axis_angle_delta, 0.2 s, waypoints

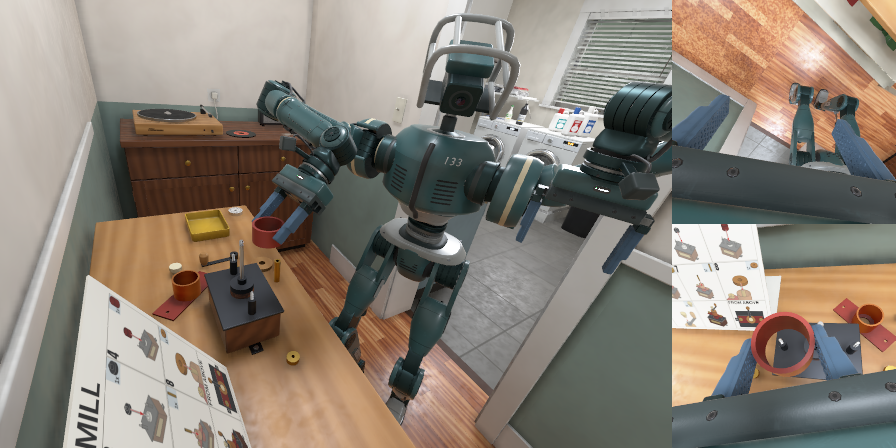R 559 -128 243, 73 -13 -67, -17 -99 1, 58. L 357 312 316, 0 0 -100, 0 -100 0, 110. Base. Camera 913 220 529, -76 -45 -47, -56 82 13

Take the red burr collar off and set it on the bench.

right position: -1.2 2.8 -4.3; gripper: 4.8
left position: 0.0 0.0 0.0
base: 0.0 0.0 0.0
